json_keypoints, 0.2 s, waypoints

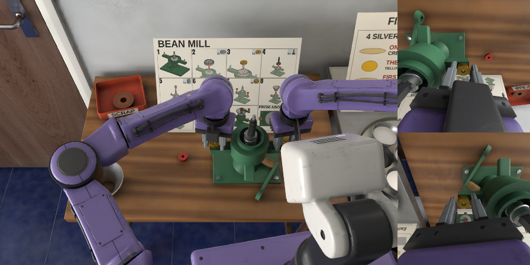R 432 -129 129, -1 0 -100, -1 100 0, 34. L 465 59 129, 0 0 -100, 36 93 0, 34. Base. Camera -34 160 979, 54 -6 -84, -16 -99 -3
{"right": {"points": [433.1, -128.2, 249.1, 432.0, -155.6, 129.2, 431.3, -101.9, 129.0]}, "left": {"points": [465.7, 58.5, 248.8, 474.8, 84.2, 128.9, 455.5, 33.9, 128.8]}, "base": [0.0, 0.0, 0.000]}

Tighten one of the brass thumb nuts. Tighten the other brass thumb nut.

{"right": {"points": [433.9, -128.1, 248.9, 448.6, -149.7, 128.8, 415.1, -107.8, 129.1]}, "left": {"points": [466.1, 59.0, 248.7, 457.4, 84.8, 128.7, 473.2, 33.3, 128.6]}, "base": [-0.1, 0.0, 0.000]}
